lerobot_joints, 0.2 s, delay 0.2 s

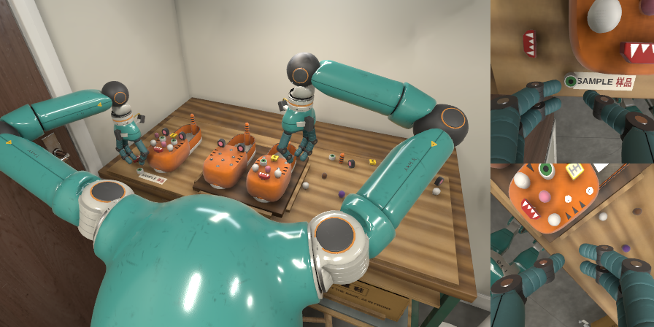R joints 129 68 -63 118 121 -103 130, 379 -130 191, 0 0 -100, 69 -72 0, 16, tips 0 -17 145, 12 16 146, -12 16 147. L joints 104 107 -70 116 -73 90 -67, 413 390 74, 0 0 -100, -21 -98 0, 25, tips 0 21 146, 12 -20 146, -12 -20 147. Torso joints 394. Base. Camera -271 -163 678, 76 20 -62, 23 -97 -3
{"right_j1.pos": 129.0, "right_j2.pos": 68.4, "right_j3.pos": -62.9, "right_j4.pos": 117.5, "right_j5.pos": 120.6, "right_j6.pos": -102.8, "right_j7.pos": 130.0, "right_grip.pos": 13, "right_thumb_x.pos": 0.0, "right_thumb_y.pos": -17.5, "right_thumb_z.pos": 145.3, "right_index_x.pos": 11.5, "right_index_y.pos": 15.8, "right_index_z.pos": 146.2, "right_middle_x.pos": -11.5, "right_middle_y.pos": 16.4, "right_middle_z.pos": 146.9, "left_j1.pos": 103.6, "left_j2.pos": 107.0, "left_j3.pos": -70.1, "left_j4.pos": 116.5, "left_j5.pos": -72.8, "left_j6.pos": 89.6, "left_j7.pos": -66.9, "left_grip.pos": 20, "left_thumb_x.pos": 0.0, "left_thumb_y.pos": 21.5, "left_thumb_z.pos": 145.7, "left_index_x.pos": 11.5, "left_index_y.pos": -20.4, "left_index_z.pos": 146.2, "left_middle_x.pos": -11.5, "left_middle_y.pos": -20.1, "left_middle_z.pos": 146.5, "t1.pos": 393.8, "forward.pos": 0.0, "left.pos": 0.0, "turn_left.pos": 0.0}

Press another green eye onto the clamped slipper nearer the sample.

{"right_j1.pos": 129.0, "right_j2.pos": 68.4, "right_j3.pos": -62.9, "right_j4.pos": 117.5, "right_j5.pos": 120.5, "right_j6.pos": -102.8, "right_j7.pos": 130.0, "right_grip.pos": 13, "right_thumb_x.pos": 0.0, "right_thumb_y.pos": -17.6, "right_thumb_z.pos": 145.2, "right_index_x.pos": 11.5, "right_index_y.pos": 15.5, "right_index_z.pos": 146.1, "right_middle_x.pos": -11.5, "right_middle_y.pos": 16.5, "right_middle_z.pos": 146.9, "left_j1.pos": 102.5, "left_j2.pos": 106.8, "left_j3.pos": -70.7, "left_j4.pos": 117.0, "left_j5.pos": -73.7, "left_j6.pos": 88.0, "left_j7.pos": -66.9, "left_grip.pos": 20, "left_thumb_x.pos": 0.0, "left_thumb_y.pos": 21.5, "left_thumb_z.pos": 145.6, "left_index_x.pos": 11.5, "left_index_y.pos": -20.5, "left_index_z.pos": 146.1, "left_middle_x.pos": -11.5, "left_middle_y.pos": -20.2, "left_middle_z.pos": 146.5, "t1.pos": 393.8, "forward.pos": 0.0, "left.pos": -0.1, "turn_left.pos": 0.0}
